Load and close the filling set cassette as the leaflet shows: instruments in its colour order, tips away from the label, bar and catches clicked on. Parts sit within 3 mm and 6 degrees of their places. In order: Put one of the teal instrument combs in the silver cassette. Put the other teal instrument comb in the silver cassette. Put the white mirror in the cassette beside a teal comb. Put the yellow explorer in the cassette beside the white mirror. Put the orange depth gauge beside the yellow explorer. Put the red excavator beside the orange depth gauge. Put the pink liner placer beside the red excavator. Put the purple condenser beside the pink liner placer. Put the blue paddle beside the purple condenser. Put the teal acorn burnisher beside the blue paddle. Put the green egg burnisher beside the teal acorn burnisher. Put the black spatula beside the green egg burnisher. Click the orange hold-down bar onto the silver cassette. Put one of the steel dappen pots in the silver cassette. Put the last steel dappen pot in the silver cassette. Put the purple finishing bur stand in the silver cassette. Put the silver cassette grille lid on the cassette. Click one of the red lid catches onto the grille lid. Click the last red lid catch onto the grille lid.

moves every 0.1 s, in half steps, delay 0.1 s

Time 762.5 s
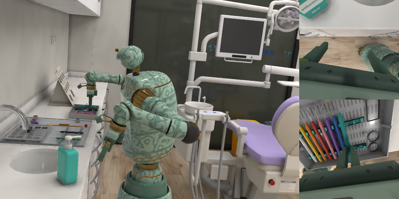C511 R405638823500600500492500600009e476587837 L461632580466594504514500599110e550600581

R502530499501500502500
R500530500
R500520500
R500510500
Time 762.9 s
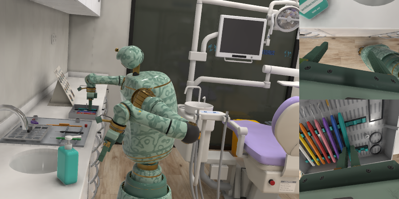C511 R405643823500600501492499600009e476588837 L461632580466594504514500599110e550600581

R500504500498500501510
R500502500498500501504
hold
R501500497
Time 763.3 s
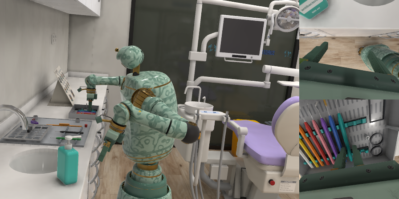C511 R405645823499600500492500600013e476588837 L461632580466594504514500599110e550600581

R501492497e500506500
R501460497e499502498
R500430488e495494499
R502432452e484486500 Le502496499
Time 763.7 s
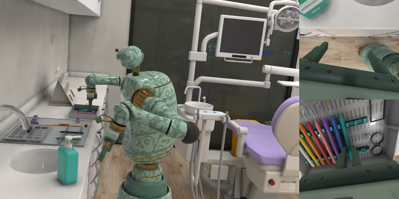C511 R405642822499600500492500600013e476589837 L461632580466594504514500599110e550600581

R503454416e468482498
R504476395e458484497
R504490386e449486496
R505498385e438488493
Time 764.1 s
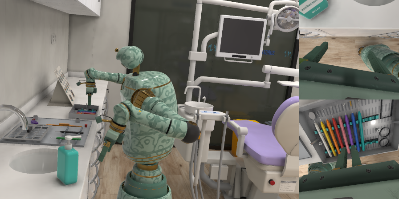C511 R405631807499600500492500600013e472586837 L461632580466594504514500599110e550599581

R503500381499502498500e426488489
R504500383
R506500382499500498506
R506500382
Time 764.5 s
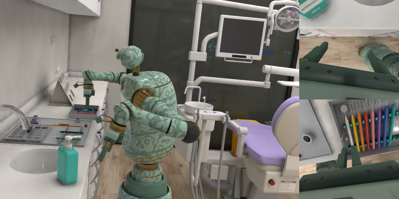C511 R406631784500600501493499600013e457583834 L461632580466594504514500599110e550599581

R504500383
R503500381
R503500381e393480431
R504500383e398476416
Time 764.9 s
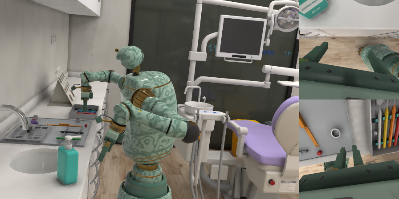C511 R406631759500600501492499600019e435580825 L461632580466594504514501599110e550599581

R504498383
R506500382
R504502383498502501500
R503500384
